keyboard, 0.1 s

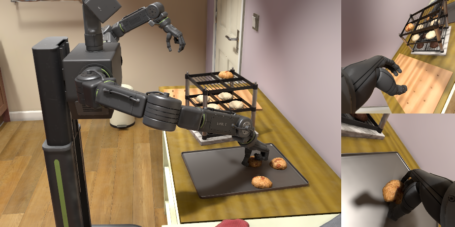R 284 685 1143, 0 100 -1, 86 0 52, 34, tips 13 7 93, 13 70 92, 6 37 61, -8 34 55, -18 33 50. L 15 423 1755, 0 100 0, -95 0 31, 33, tips 12 -17 105, 20 -62 105, 5 -62 105, -8 -34 55, -18 -33 50. Camera 1551, 0 39 92, 100 1 0

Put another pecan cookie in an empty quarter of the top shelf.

R> x15 thumb 0 5 -2 middle 0 0 -1 L> x1
